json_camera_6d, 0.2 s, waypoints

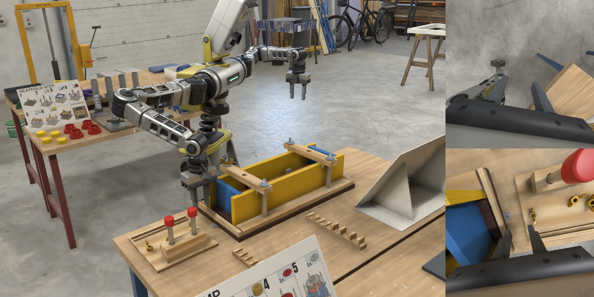R -73 181 1378, 5 92 39, -81 26 -52, 34. L 373 -258 2043, 5 92 39, 81 19 -55, 50. Base. Camera 1604, -5 -92 -39
{"right": {"position": [-0.073, 0.181, 1.378], "rotation": [0.578, 0.294, -0.761, -0.815, 0.263, -0.517], "gripper": 0.034}, "left": {"position": [0.373, -0.258, 2.043], "rotation": [0.579, -0.341, 0.740, 0.813, 0.187, -0.551], "gripper": 0.050}, "base": [0.000, 0.000, 0.000]}

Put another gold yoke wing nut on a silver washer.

{"right": {"position": [-0.095, 0.219, 1.374], "rotation": [0.749, 0.220, -0.625, -0.661, 0.317, -0.680], "gripper": 0.034}, "left": {"position": [0.373, -0.257, 2.043], "rotation": [0.586, -0.339, 0.736, 0.809, 0.189, -0.557], "gripper": 0.050}, "base": [0.000, 0.000, 0.000]}
